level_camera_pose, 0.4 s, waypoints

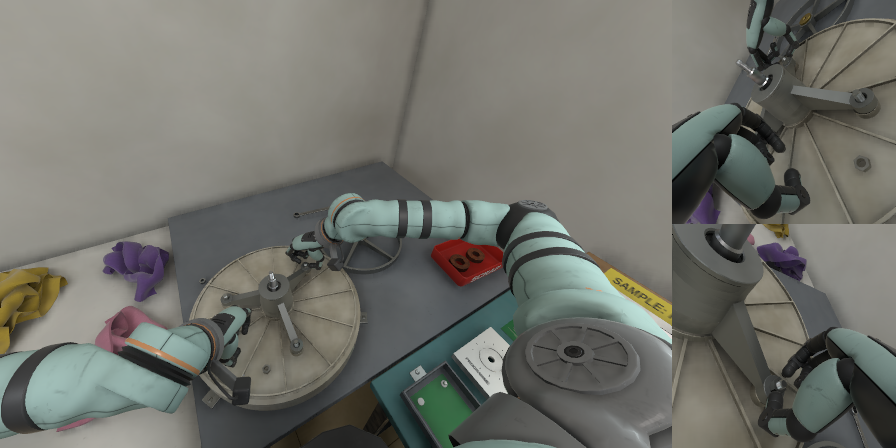R -50 494 388, 0 100 0, -93 0 37, 11, tips 15 23 91, 15 56 91, 6 37 62. L -143 463 190, 0 100 1, -10 0 -99, 12, tips 14 -22 90, 14 -57 91, 5 -36 62. Base. Head -30 38. Camera 562, 3 68 73, 100 -4 0
R487624347500600500407500537011t500500500i500500500m500500500 L464616297500600501490500401012t500500500i500500500m500500500 B500500500 E500500

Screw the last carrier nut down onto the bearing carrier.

R487623347500600500404500528011i501500500 L473620292500600501499501400012m500500499 E499500
